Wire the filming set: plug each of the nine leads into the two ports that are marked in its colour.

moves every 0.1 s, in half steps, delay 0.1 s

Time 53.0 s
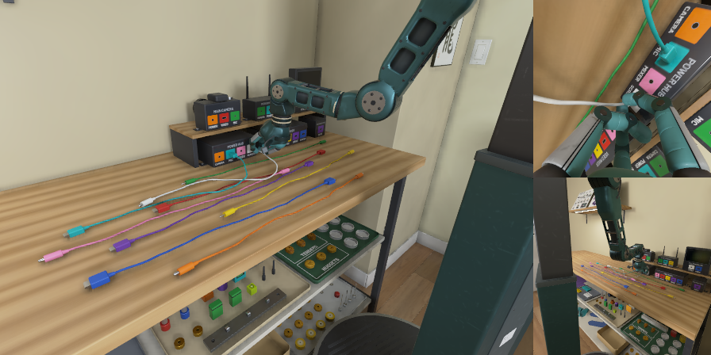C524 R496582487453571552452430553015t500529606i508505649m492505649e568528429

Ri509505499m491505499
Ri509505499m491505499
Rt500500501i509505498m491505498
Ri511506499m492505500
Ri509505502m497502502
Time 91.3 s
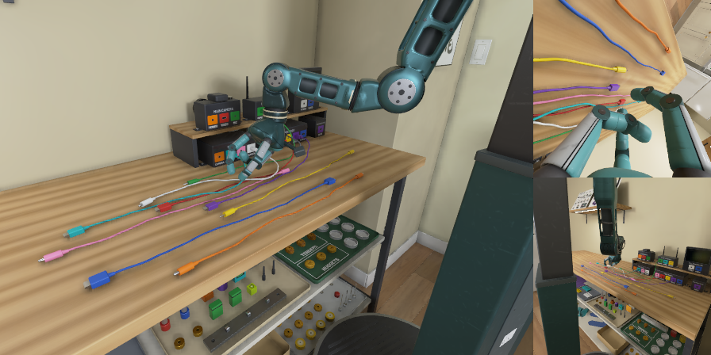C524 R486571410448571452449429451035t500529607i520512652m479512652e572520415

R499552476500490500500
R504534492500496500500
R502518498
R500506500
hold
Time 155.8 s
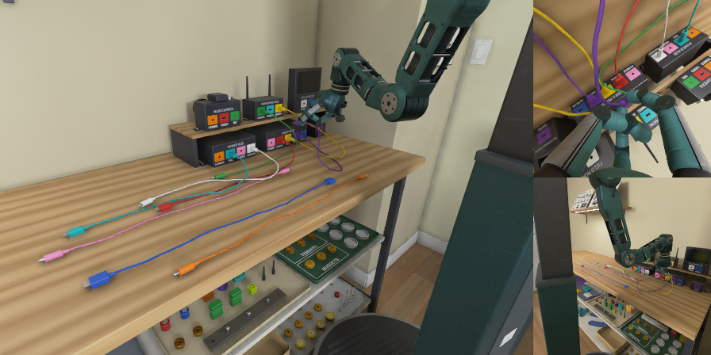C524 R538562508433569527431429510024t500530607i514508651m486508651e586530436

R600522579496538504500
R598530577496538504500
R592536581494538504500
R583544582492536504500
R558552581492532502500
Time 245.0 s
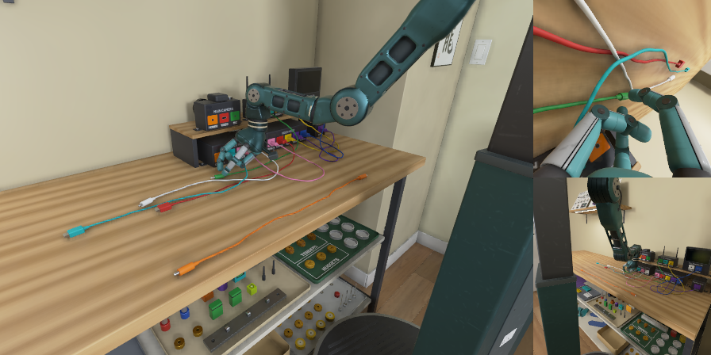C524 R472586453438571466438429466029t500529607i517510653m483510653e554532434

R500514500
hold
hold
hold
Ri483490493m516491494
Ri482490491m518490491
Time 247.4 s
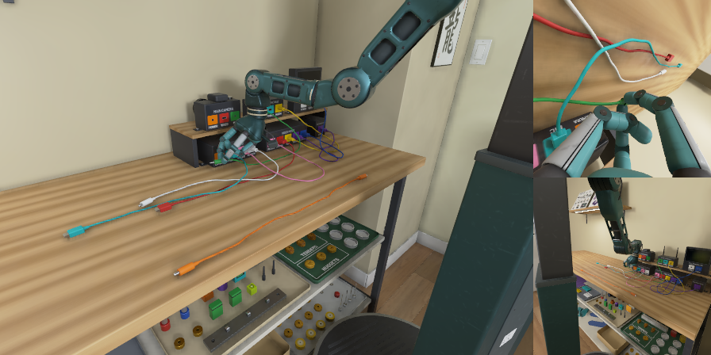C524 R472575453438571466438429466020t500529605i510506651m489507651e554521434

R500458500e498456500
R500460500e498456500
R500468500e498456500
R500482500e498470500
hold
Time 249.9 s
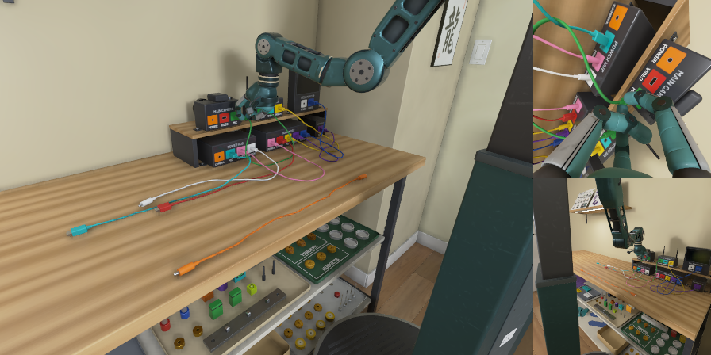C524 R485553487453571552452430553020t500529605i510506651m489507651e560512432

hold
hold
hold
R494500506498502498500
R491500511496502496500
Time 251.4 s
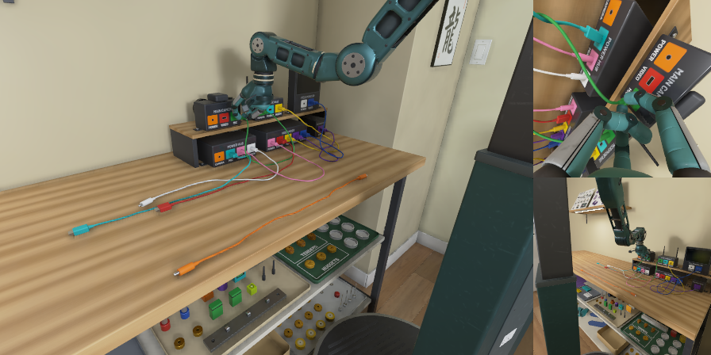C524 R482553490455573551452431554020t500529605i510506651m489507651e555509435

R496500506
R492500508502500502500
R493500510
R494502508
hold
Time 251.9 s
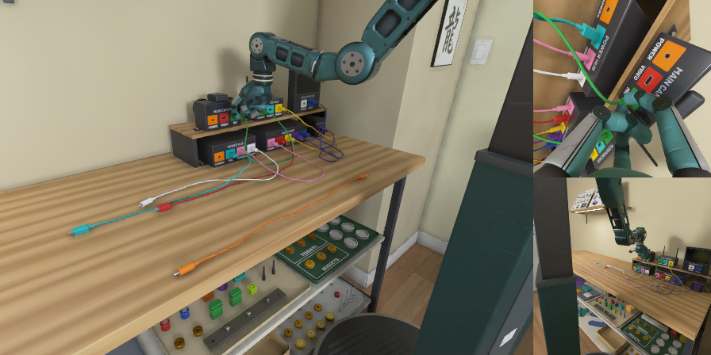C524 R482553491454572552452431554020t500529605i510506650m489507651e555508435

hold
R498500502
R502500498
hold
hold
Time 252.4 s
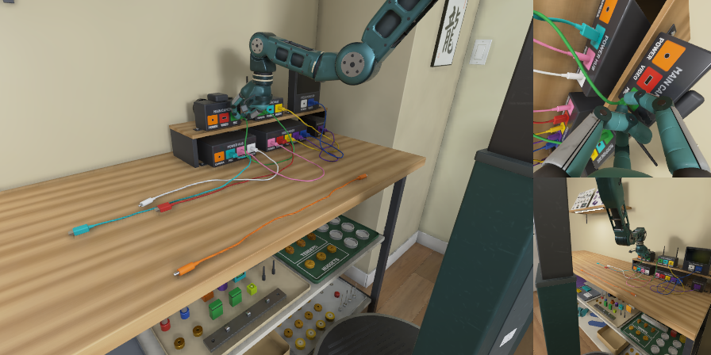C524 R482553491454572552452430554020t500529605i510506651m489507651e555508435

hold
hold
hold
Rt500500502i508505500m492505500
Ri509505499m491505499
Ri510505498m491505498
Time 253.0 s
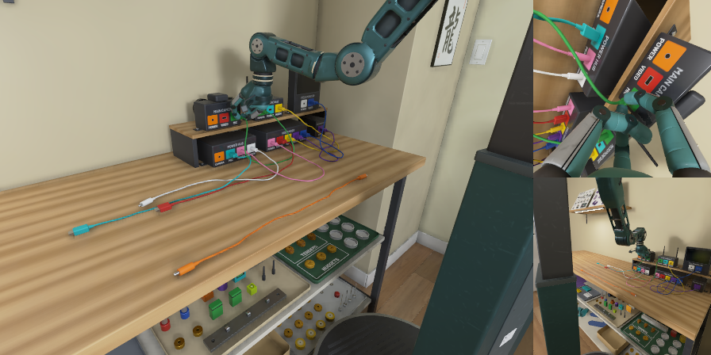C524 R482553491454572552452430554021t500529605i511506650m488507651e555508435

Ri506503501m495503501
Rt500500498i499500502m501499502
Ri497498503m504498503
Ri496498502
Rm503498501
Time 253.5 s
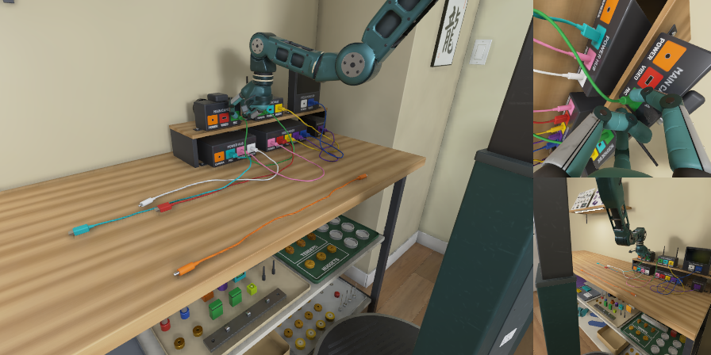C524 R482553491454572552452430554031t500529605i518511651m481511652e555508435

Rt500500501
hold
Rt500500501
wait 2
R506504494
R509506487502498502500
R507506490
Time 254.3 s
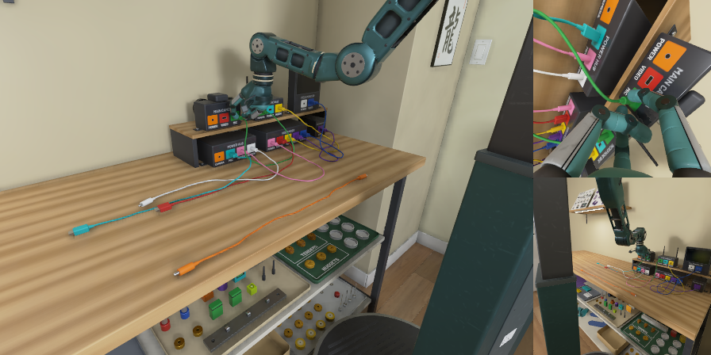C524 R482554490454572552452430554027t500529606i516509652m484509653e556509435

R506502494
R502500498
hold
hold
hold
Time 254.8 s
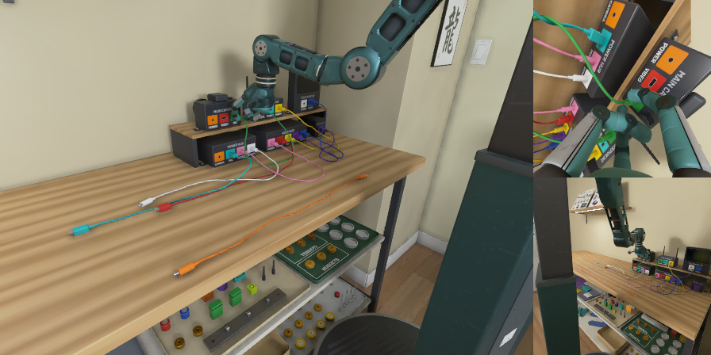C524 R483554489453571552452430553027t500529606i516509652m484509653e558510433

hold
hold
Ri491495500m508495500
Ri482490491m518489490
Ri482490489m518490489
Ri484491488m516491488
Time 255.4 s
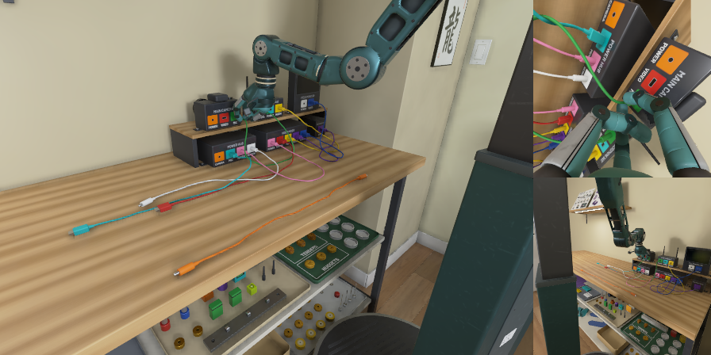C524 R483554489453571552452429553017t500529606i509505651m491505651e558510433

Ri481489486m519489486
hold
Rt500500499
hold
hold
R500498500
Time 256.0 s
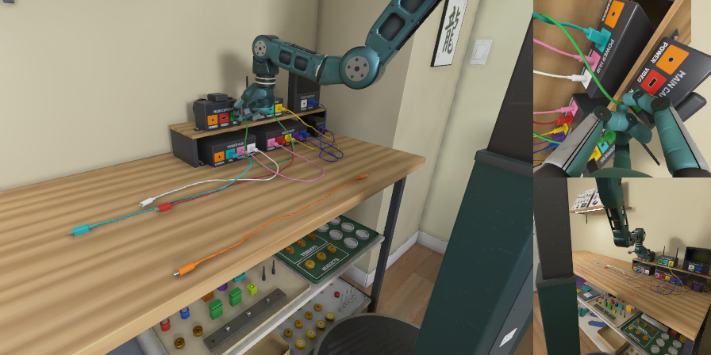C524 R483554489453571552452430553016t500529605i508505650m492505650e558510433

R498496504
R494494508
R489494513
R483496519t500500501
R479496525
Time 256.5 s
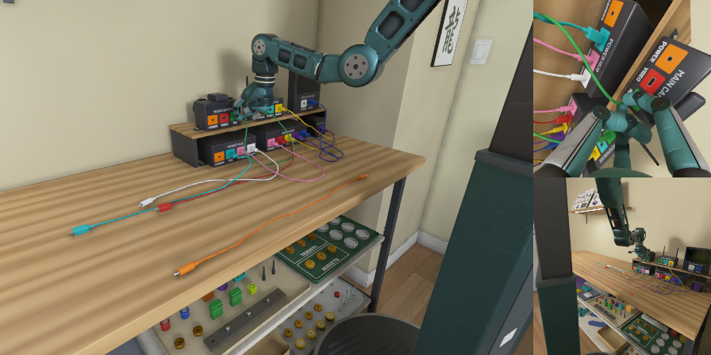C524 R483554489453572552452430553015t500529605i508505650m492505650e556509434

R476494529
R475494527t500500499
R473494527
hold
R483496517
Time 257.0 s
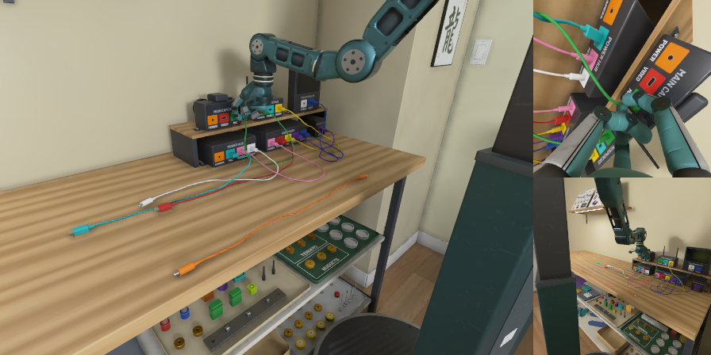C524 R482554490454573551451431554015t500529605i508505649m492505649e554507436

R492496506
R494496504
hold
hold
hold
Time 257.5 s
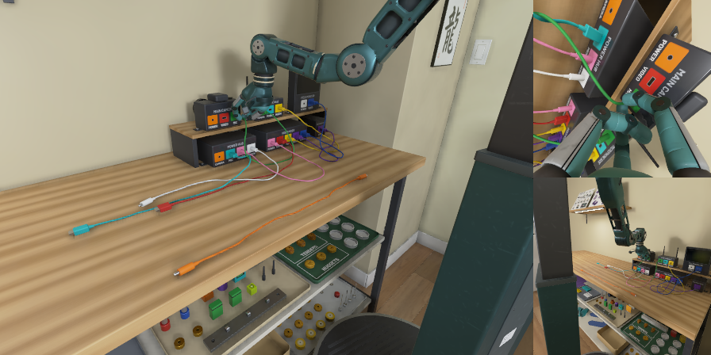C524 R482554490453572552452430553015t500529605i508505649m492505649e556509435

Rt500500502i498499497m502499497
Rt500500499i509505499m491505499
Rt500500499i509505499m491505499
Ri509505498m490505498
Ri512507500m488507500
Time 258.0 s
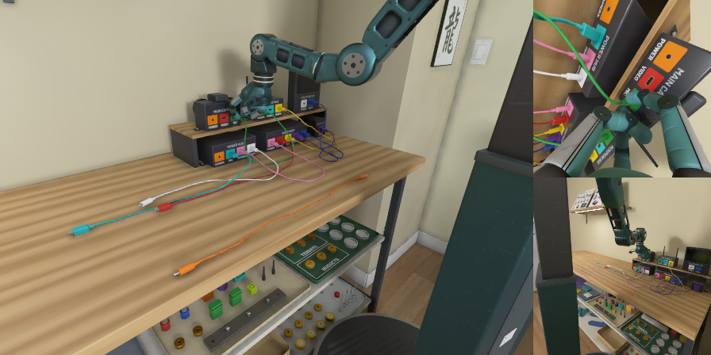C524 R481553491453571552452430553026t500529605i515509648m485508648e556509435

Rt500500501i507504503m493504503
Ri503501505m498501505
Rt500500502i498499504
hold
hold
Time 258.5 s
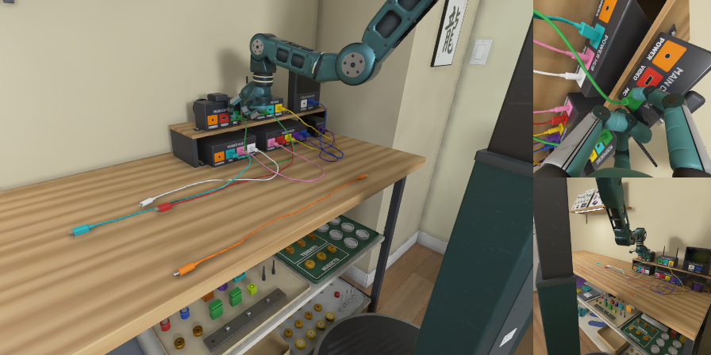C524 R481554491453571552452430553036t500529606i522513652m478512652e555509435

hold
R501476480504498506500
R500450458509492512500
R490430434511480515500
R476420421511466515500
R455424416511452513500
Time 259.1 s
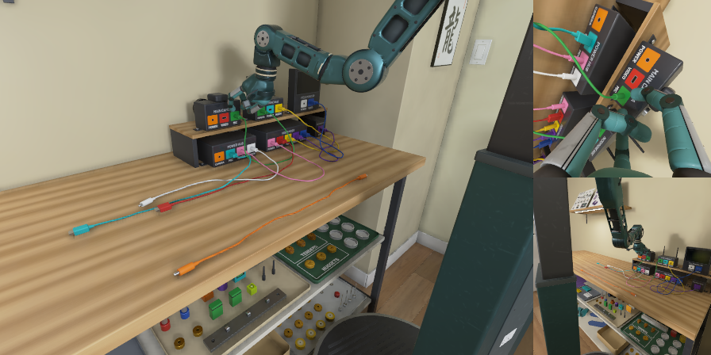C524 R480545483445565552454424546035t500529607i520512652m479512652e559512430

R437436417511442509500
R426454422510438503500
R420468428510436497500
R422480432510434493500
R424488434508434494500
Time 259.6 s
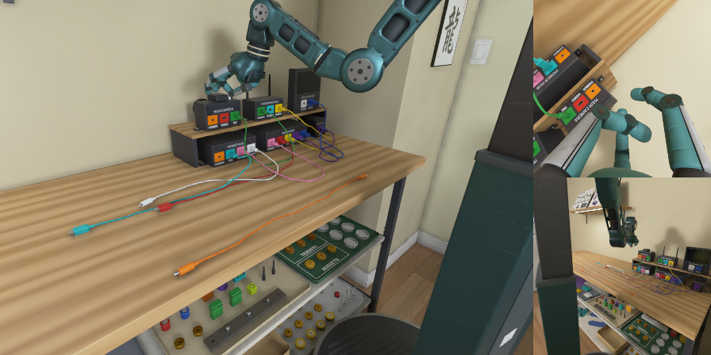C524 R464529461421557522444418512035t500529607i520512652m479512652e554510427

R430496436506434492500
R439500439505434488500
R447504441503434488500
R457508442501436486500
R469510450499440486500
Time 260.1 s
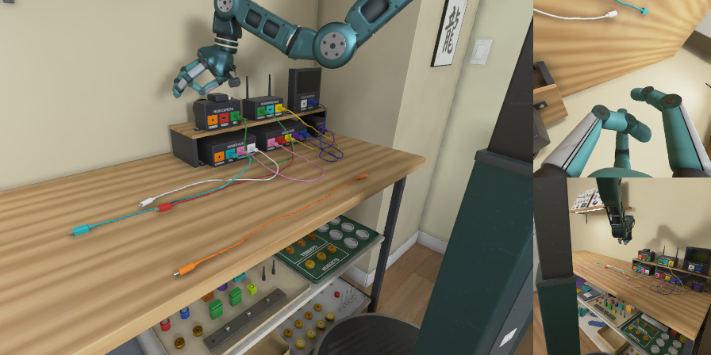C524 R446528442427564477442424471035t500529607i520512652m479512652e538497430

R482514457497446486500
R496524466497458488500
R503532478498472492500
R503524490
R502508498500496498500
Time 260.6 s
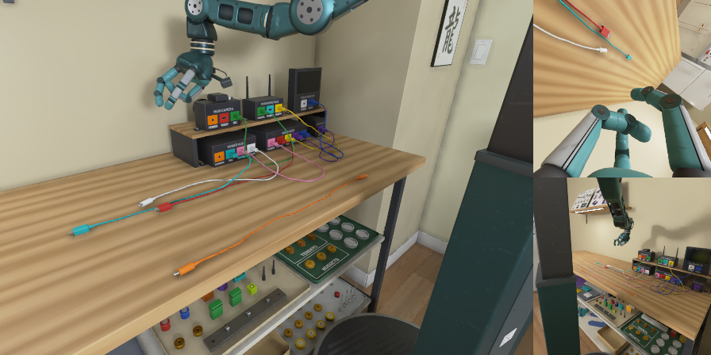C524 R443534431450570449452429449035t500529607i520512652m479512652e526482432

hold
hold
hold
R502506500e502510500
R502516500e502520500
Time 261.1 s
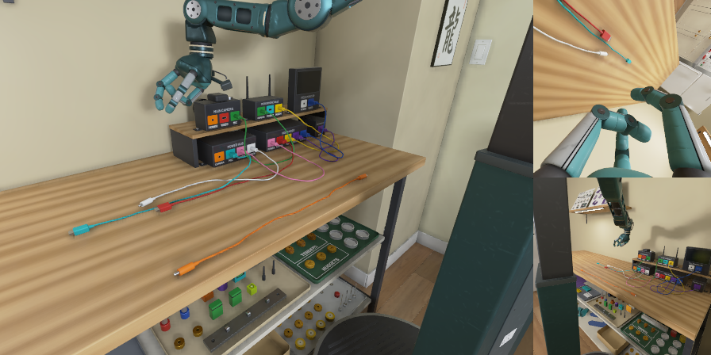C524 R443535431452571448452429448035t500529607i520512652m479512652e525480432

R500528502e500532500
R498538502e500540500
R500548500e500546500
R500556500e502546500
R500556500e500546500
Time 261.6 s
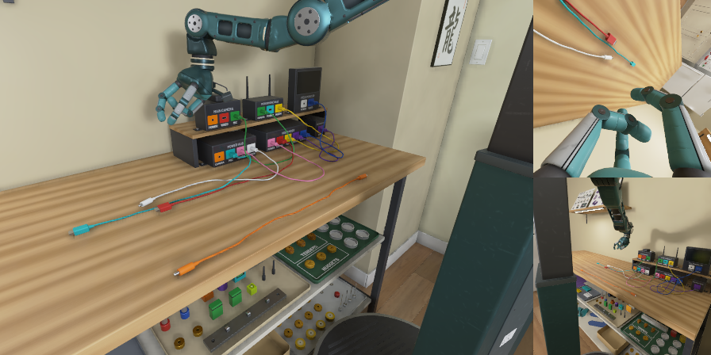C524 R443543431452571448452429448035t500529607i520512652m479512652e525489432

R500550500e500546500
R500544500e500546500
R500546500e502546500
R500544500e500546500
R500544500e500546500
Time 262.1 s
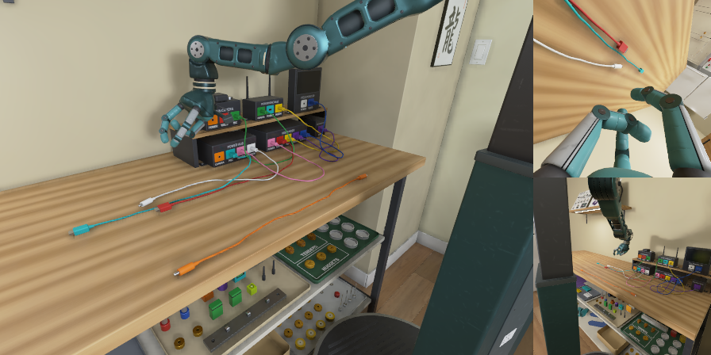C524 R443557431452571448452429448035t500529607i520512652m479512652e525501432

R500546500e500546500
R500548500e500546500
R500546500e502546500
R500542500e502546500
R500544500e502546500
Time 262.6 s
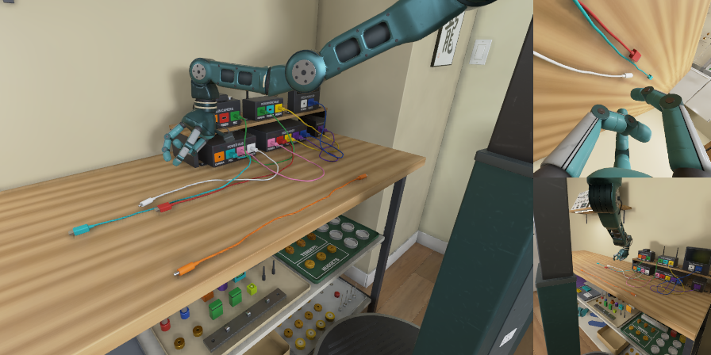C524 R443569431452571448452429448035t500529607i520512652m479512652e525513432

R500544500e502546500
R500540500e502546500
R500530500e502544500
R500518502e504528500
hold
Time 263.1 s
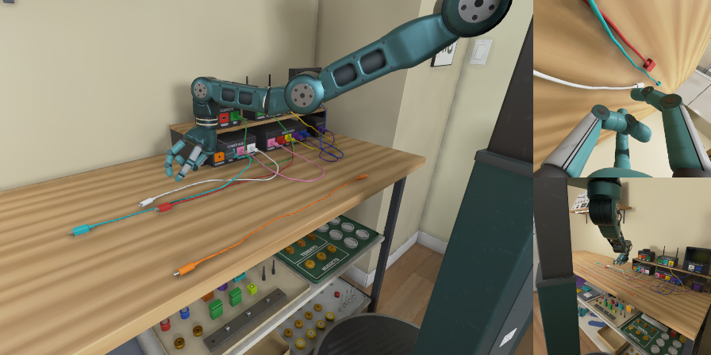C524 R443580431452571448452429448035t500529607i520512652m479512652e525526432

hold
hold
hold
Ri497498500m504498500
Ri485491495m515491496
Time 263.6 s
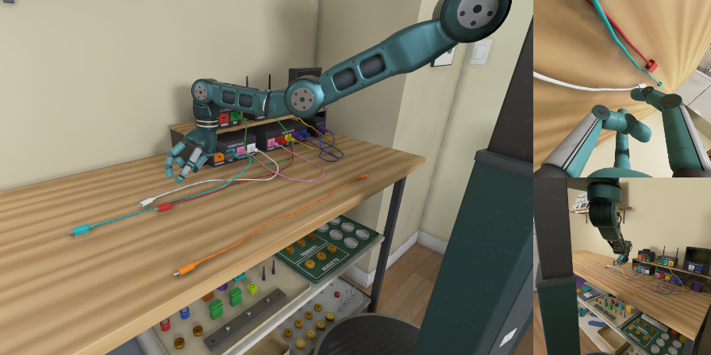C524 R443581431452571448452429448034t500529607i520512652m479512652e525527432

Ri483490494m516491494
Ri484491493m516491493
Ri487493493m513492493
hold
hold
hold
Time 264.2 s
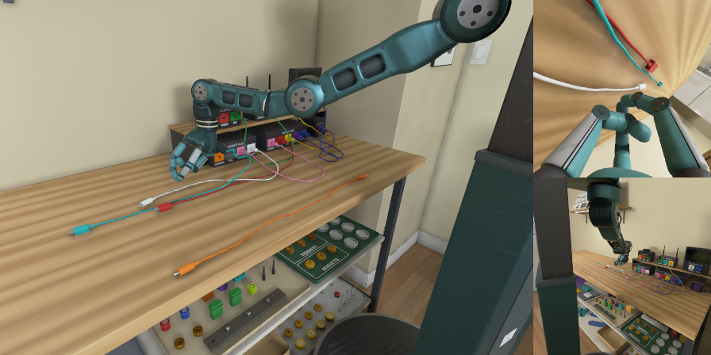C524 R443581431452571448452429448012t500529607i506503648m494503648e525527432

hold
Rt500500498
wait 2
R498514500
R498526502500502500500
R498530502t500500501
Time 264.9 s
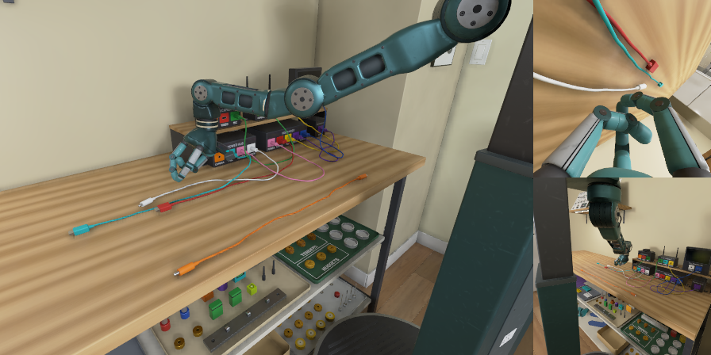C524 R443582431452571448452429448012t500529605i506503648m494503648e525526432

R498526502
R500520502t500500501
R502514504
R517508513
R533506524t500500499
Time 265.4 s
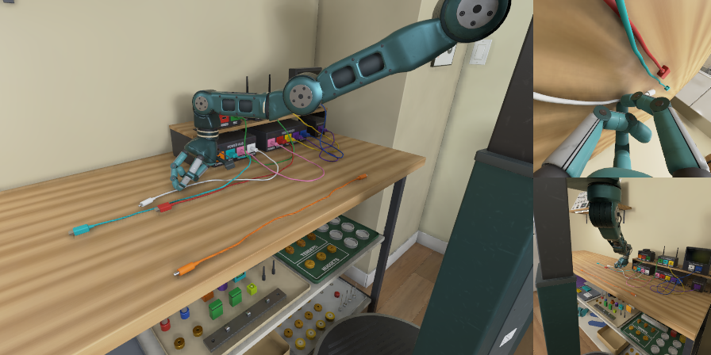C524 R443588431451570448452429449012t500529606i506503648m494503648e524525432

R546506534
R550506537
R552506537
R552506535
R550506533t500500501
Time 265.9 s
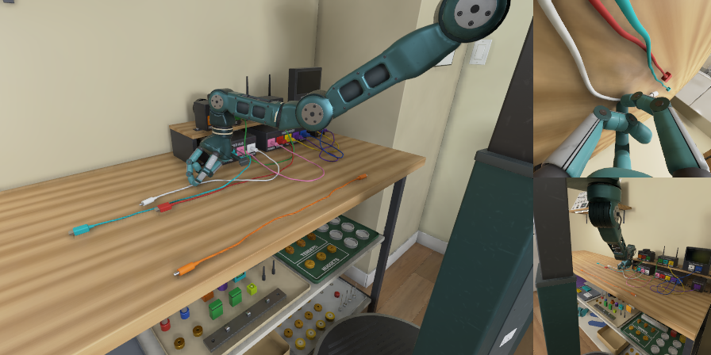C524 R453588440451570449452429449012t500529605i506503648m494503648e534537435

R546504532
R529504520
R510502507
R502488500
R502474500t500500499
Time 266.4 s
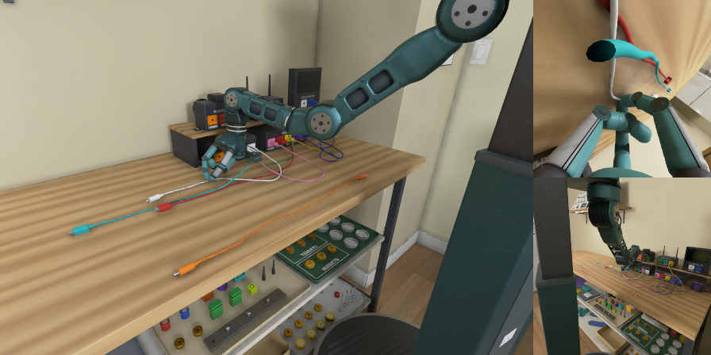C524 R461588446451570449452429449012t500529606i505503648m494503648e540542437

R500468500
R502474500
R500482500
R500490500
R500494500t500500501
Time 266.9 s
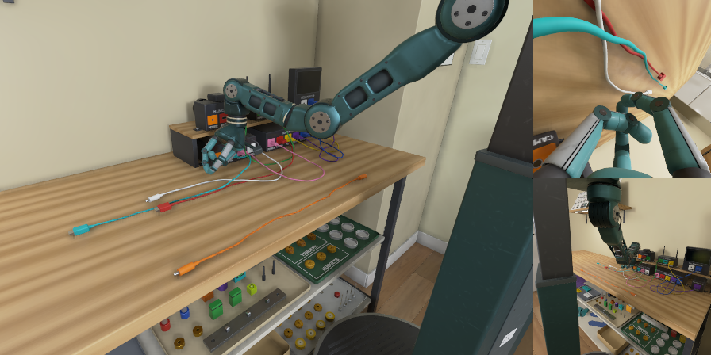C524 R462582446451571449451429449012t500529605i506503648m494503648e539541438

hold
hold
R500500500
hold
R500500502t500500499
B500500502
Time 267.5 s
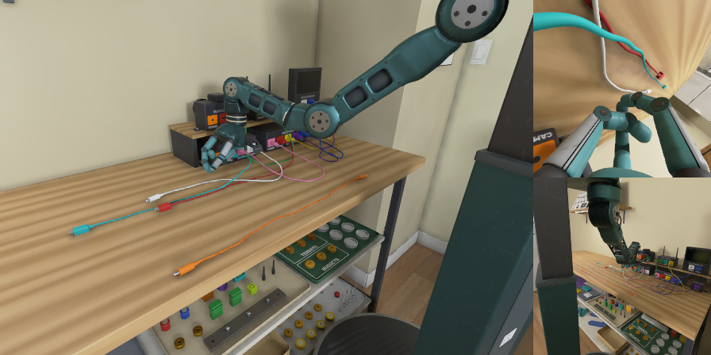C524 R461581446451571449451429449012t500529606i506503648m494503648e539541438

R502500504t500500499 B500500504
R502500504 B500500506
R502500506500502500500t500500501 B500500507
R502500508 B500500508
R505500512500502500500 B500500509
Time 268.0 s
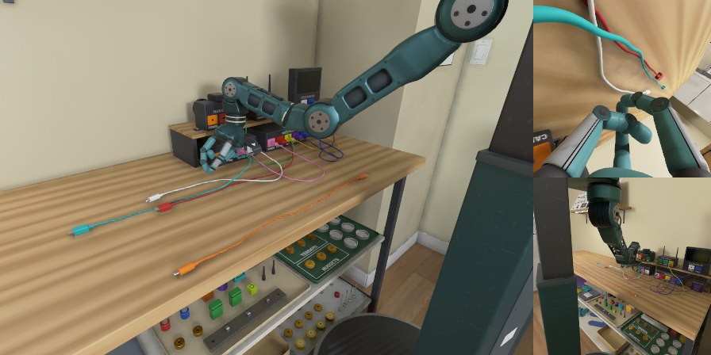C524 R461581445452571448452429448012t500529606i506503648m494503648e538541437

R507500516500504500500 B500500510
R509500518 B500500512
R509500520500504500500 B500500513
R509500522500504500500t500500499 B500500515
R509500524500506500500 B500500516
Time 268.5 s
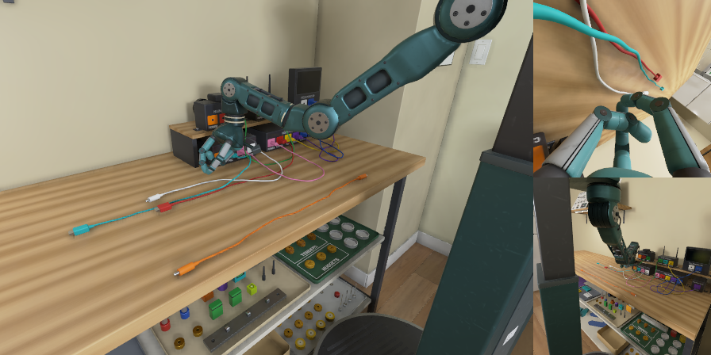C524 R461581443452571448453429448012t500529606i506503648m494503648e538541436

R509500528500506500500 B500500517
R512500531502506500500 B500500517
R514500533502506500500 B500500518
R514500533500506500500t500500501 B500500520
R514500535500508500500 B500500521
